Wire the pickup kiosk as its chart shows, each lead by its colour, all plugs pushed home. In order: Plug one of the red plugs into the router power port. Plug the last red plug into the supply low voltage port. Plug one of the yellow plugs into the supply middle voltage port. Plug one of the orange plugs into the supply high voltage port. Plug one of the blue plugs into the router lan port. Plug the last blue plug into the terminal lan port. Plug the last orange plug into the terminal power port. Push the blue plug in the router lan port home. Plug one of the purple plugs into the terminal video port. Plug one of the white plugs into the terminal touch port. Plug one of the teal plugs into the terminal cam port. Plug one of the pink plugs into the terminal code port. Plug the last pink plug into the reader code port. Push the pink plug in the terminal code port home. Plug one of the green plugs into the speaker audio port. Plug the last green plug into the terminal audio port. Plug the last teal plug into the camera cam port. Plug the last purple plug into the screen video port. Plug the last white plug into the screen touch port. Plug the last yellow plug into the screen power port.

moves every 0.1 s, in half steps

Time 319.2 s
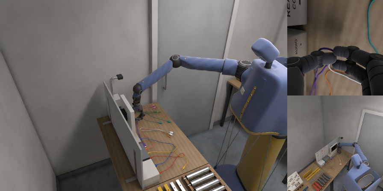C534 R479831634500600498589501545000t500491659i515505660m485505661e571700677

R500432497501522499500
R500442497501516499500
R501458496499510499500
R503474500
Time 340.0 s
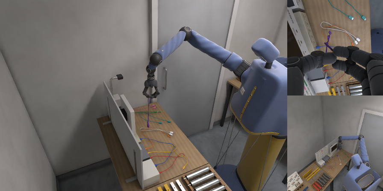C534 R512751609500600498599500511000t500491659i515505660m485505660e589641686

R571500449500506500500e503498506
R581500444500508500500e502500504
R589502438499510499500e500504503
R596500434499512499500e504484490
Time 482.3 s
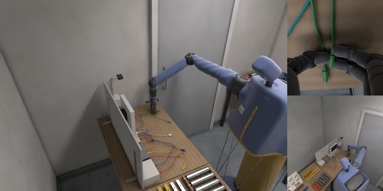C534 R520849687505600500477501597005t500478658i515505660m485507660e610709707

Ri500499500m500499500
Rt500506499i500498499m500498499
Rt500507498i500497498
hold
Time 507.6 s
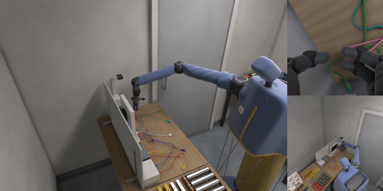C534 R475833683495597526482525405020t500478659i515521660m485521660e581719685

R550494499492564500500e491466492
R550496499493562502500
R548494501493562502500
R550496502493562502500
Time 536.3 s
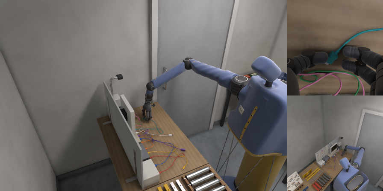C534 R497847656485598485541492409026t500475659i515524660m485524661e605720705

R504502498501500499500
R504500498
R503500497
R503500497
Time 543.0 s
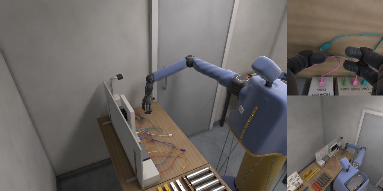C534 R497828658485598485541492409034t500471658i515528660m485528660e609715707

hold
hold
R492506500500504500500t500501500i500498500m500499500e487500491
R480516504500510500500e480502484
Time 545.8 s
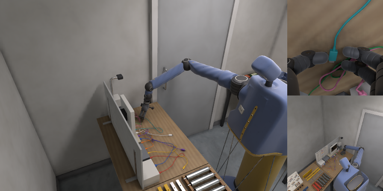C534 R491847659479598500468493406026t500475659i515524660m485523660e601721702

R503520497
R503504497
R504500498500500500500
hold
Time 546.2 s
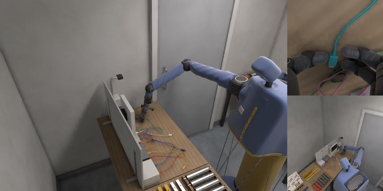C534 R491849659478598499468492405026t500475658i515523659m485523660e601722702

hold
R504502501t500505500i500496500m500495500
R504504501
R504504501m500495500
Rt500503501i500496501m500495500
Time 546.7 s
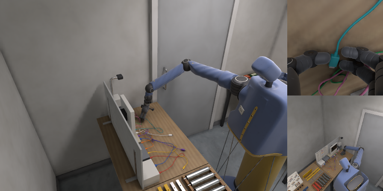C534 R491850659478598499468492405017t500480658i515521659m485519660e601722702

Rm500495500
Ri500496501m500495500
Rt500498500i500496501m500501500
Ri500496501m500501500
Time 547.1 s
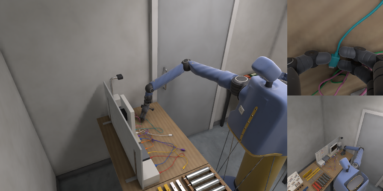C534 R491850659478598499468492405013t500481658i515516659m485516660e601722702

Ri500496501
hold
Ri500497502
Ri500497502
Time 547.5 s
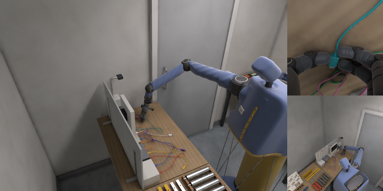C534 R491850659479598499468492405013t500480658i515513659m485517660e601722702

Ri500497502
R504504501i500496502
Ri500496501
Ri500496501
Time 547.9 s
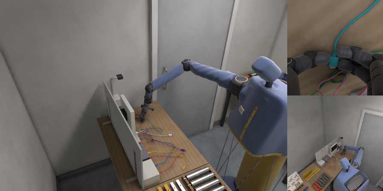C534 R491850659479598499468492405012t500479658i515510659m485517660e601722702

Ri500496501
Rt500503500i500500501m500498499
Rt500510496i500495498m500493496
Rt500516492i500491495m500488494
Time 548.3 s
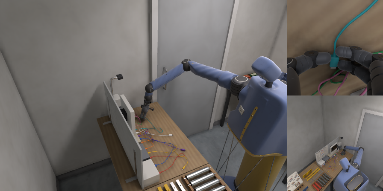C534 R491850659479598499468492405009t500481658i515509658m485516660e601722702

Rt500517491i500488494m500486493
hold
Ri500487494
Rt500516490m500485493
R503488500
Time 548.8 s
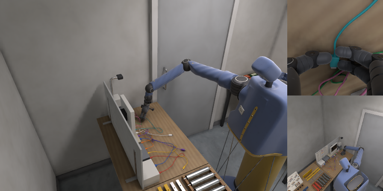C534 R491850660478598499468492405008t500482658i515509658m485516659e601722702

R501466501
R499434504500492503500t500517490
R493404507500482503500t500514492i500490495m500488494
R485396516500474503500
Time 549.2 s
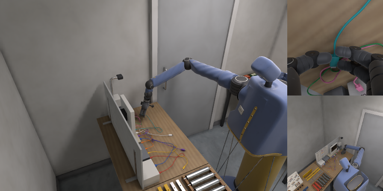C534 R490841661477597499472492404007t500482659i515509659m485515660e605719704

R473402524500468503500t500516491i500488494m500487494e500468503
R462412533502464504500t500517490i500487493m500485493
R456420539502462504500t500518489i500486492m500484492
R455426543502462504500i500485492
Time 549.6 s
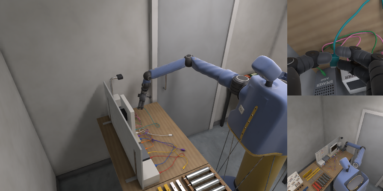C534 R482819668476597492500492400007t500482659i515509660m485515661e606712705

R451424545499462504500t500519488
R448426542499464504500
R444426541500466506500
R431436531502468504500e436474452
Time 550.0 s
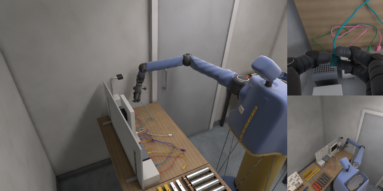C534 R472806676476596485525491403007t500482659i515508660m485515661e600708701

R416448518502470504500e412470427
R409472495501480501500
R411492478501490501500
R430504473
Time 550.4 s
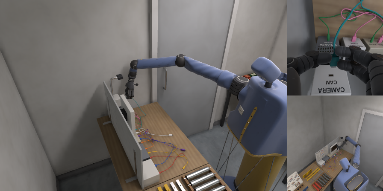C534 R452798678478595479543491410007t500482660i515508660m485515661e581703685

R458506481
R484502491t500519488
R498498496t500515491i500488494m500487493
Ri500489494
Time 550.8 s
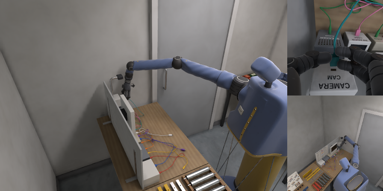C534 R446799676477595480543492410007t500482660i515508660m485515661e576704678

hold
hold
hold
hold
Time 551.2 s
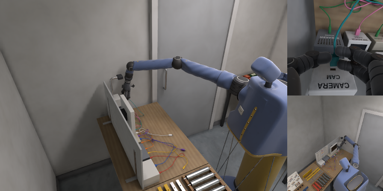C534 R445799675477595480543492410007t500482660i515508660m485515661e575704678

R506496497
hold
hold
R504498498
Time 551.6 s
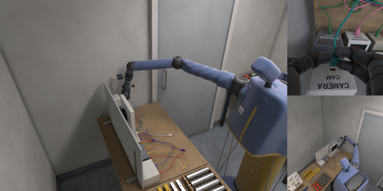C534 R446799675477595481543492410007t500482660i515508660m485515661e576704679

hold
R503496497499500499500
R498496496494498497500
R493498496490496493500
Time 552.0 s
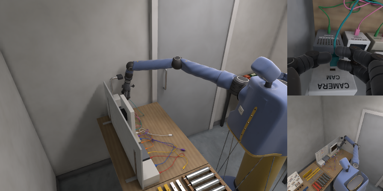C534 R445800675478595478543490410007t500482660i515508660m485515661e574704677

R491498495490496493500
R493496490i500488493
R495498493i500489494
R498498496
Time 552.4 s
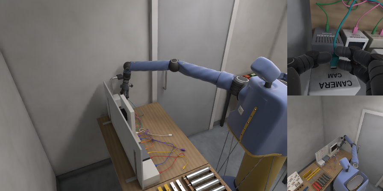C534 R443800674481595474545484412007t500482660i515508660m485515661e567705668

R497496492
R497494492
R493494490t500517490i500487493m500485492e471506460
R491496492t500518489i500485492m500484491e471504460
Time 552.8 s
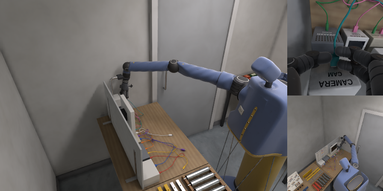C534 R442800674481595474545484412007t500482660i515509660m485515661e565705664

R490496491t500519488i500485491m500483491e470508459
R490496491i500484491
R490496491t500519487m500482490
Rm500482490
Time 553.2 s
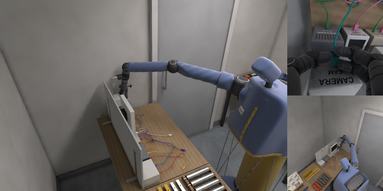C534 R440800673482595474545484412007t500483660i515509661m485516662e563705661

R506498497
R506498497
hold
hold
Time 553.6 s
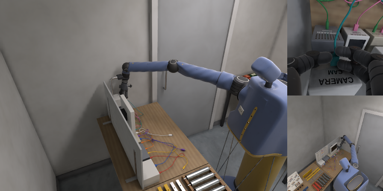C534 R440800673481595474545484412007t500483660i515509661m485515662e564705663

hold
hold
R504498496
R506498497t500516490i500488493m500486492
R507498498t500506495i500500496m500496495
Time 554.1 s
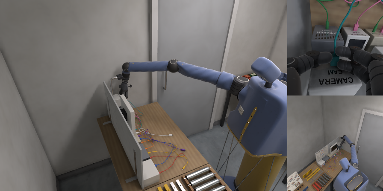C534 R440800673481595474545484412007t500483660i515509661m485515662e564704663

Rt500495500i500511499m500505498
Rt500492501i500513500m500507499
Rt500492501i500513501m500507500
Rt500496499i500506500m500504500
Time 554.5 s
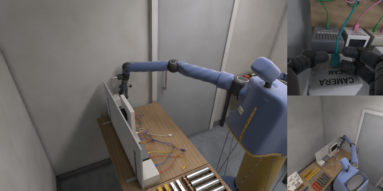C534 R440800673481595474545484412022t500476660i515521660m485521660e564704664

R510492495t500500498
R515480498i500499500
R528470502
R551472509
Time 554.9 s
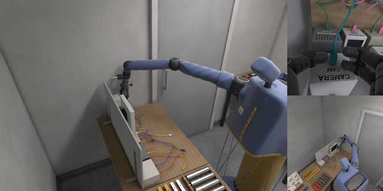C534 R444796674481595474544485412024t500476658i515523660m485523660e568702668

R574484517e564490581
R586490519e571480579
R600496518499496499500e577488579
R613500517500494497500e590500583
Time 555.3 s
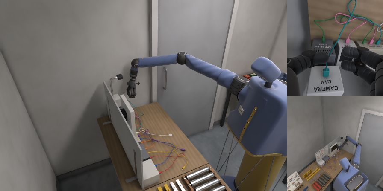C534 R462794678481595475546486412024t500476658i515522660m485523660e586698689

R617506494500494497500
R613514460500494497500
R595516424501492496500
R577520402501490496500
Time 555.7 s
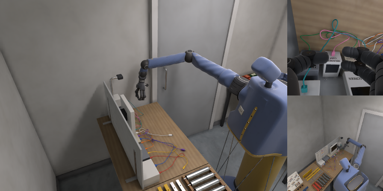C534 R484798668483595475550487414024t500476658i515522660m485523660e606701704

R563520387501490496500e513506509
R562522386503490497500e503504503
R563520387503490497500e496508499
R565520388501490496500e494504497
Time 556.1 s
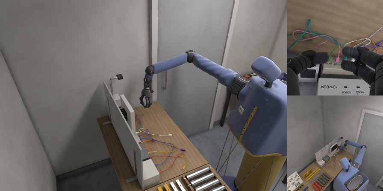C534 R497803645486596477555488417024t500476658i515522660m485523660e609702706

R563522387501490496500
R560520387503488497500
R560520387503488497500
R562520388503488497500e468500479
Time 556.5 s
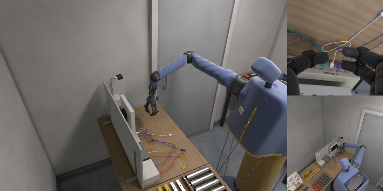C534 R509808621489597479561490421024t500476658i515522660m485523660e605702704

R563520390503488497500e464496475
R563520390503488497500e458496469
R562522388503490497500
R560520387501490499500
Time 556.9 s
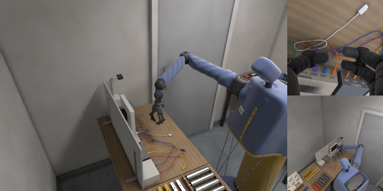C534 R522813597492598481567491426024t500476658i515522660m485523660e595701697

R561520390501488499500e446500453
R562518391504488498500
R562518391504490498500
R561520390504490498500
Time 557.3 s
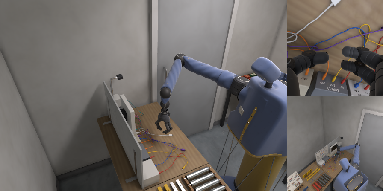C534 R535818574495599484572493431024t500476658i515522660m485523660e582701685

R562520391504490498500e430504422
R563520390503490500500e431502415
R563520390501490499500e434506409
R562520388501490499500e435512405
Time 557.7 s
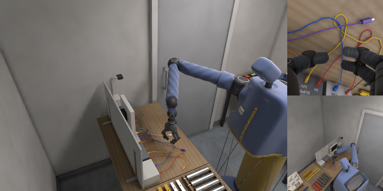C534 R548823550496599486577494437024t500476658i515522660m485523660e566701665

R561518390503490500500e436514398
R562520391503492500500e439518384
R561520390503492500500e444520383
R562522388501492499500e450518378
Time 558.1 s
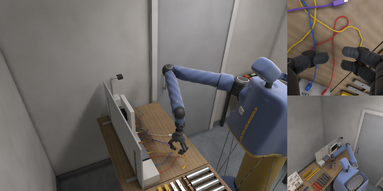C534 R559827529497599488581495441024t500476658i515522660m485523660e552704639

R559520397501494499500
R553516404501496501500
R542516427501496501500
R528506452
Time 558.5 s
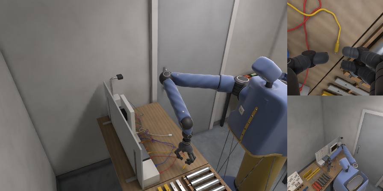C534 R570832508498599490583497444024t500476658i515522660m485523660e544708615

R515500478
R507500493
hold
hold
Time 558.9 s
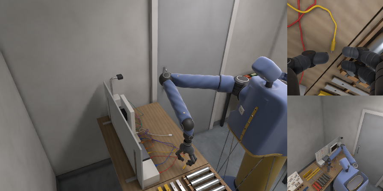C534 R572832506498599490583496444024t500476658i515522660m485523660e543709611

hold
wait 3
R500498500
hold
hold
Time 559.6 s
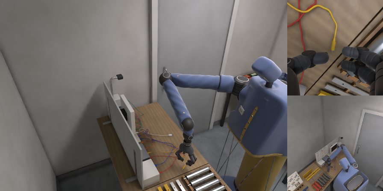C534 R571832506498599490583496444024t500476658i515522660m485523660e543709612

hold
R504496517500496500500t500497500i500503500m500502500
R504496537500490500500e510494542
R503496549500472500500i500502500e514492559
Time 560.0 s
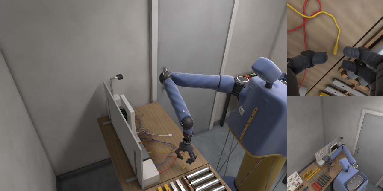C534 R572832512498599489586496449028t500474658i515525660m485524660e544708616

R504498552499452499500e517494570
R502496551499442499500
R502500545500438500500
R502498540500438500500
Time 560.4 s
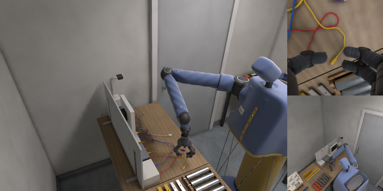C534 R572832521503599489599496485029t500473658i515525660m485525660e547706628

R502496540500436500500e516490545
R503496538500436500500e514488538
R502496537499436499500e514486535
R502496537499436499500
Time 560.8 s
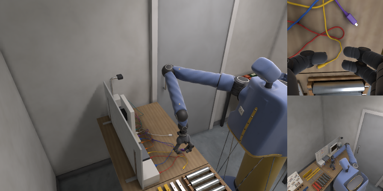C534 R572832531508599491593496537029t500473658i515525660m485525660e550703636

R502500537500436500500
R503498535500436500500
R502496537500436500500e509484519
R503496541499438499500e512480519
